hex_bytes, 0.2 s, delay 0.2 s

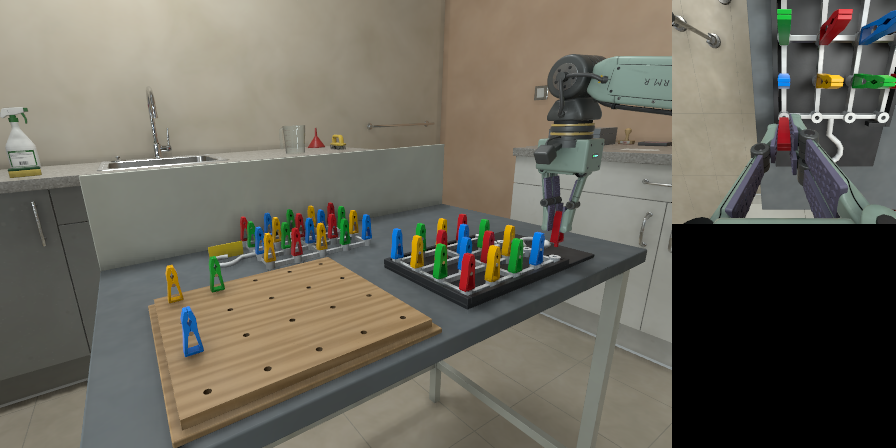R 401 189 636, 0 100 0, -50 0 87, 12. Camera 281, -1 27 96, 100 4 0

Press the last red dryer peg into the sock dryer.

7FF800800800800800F2B
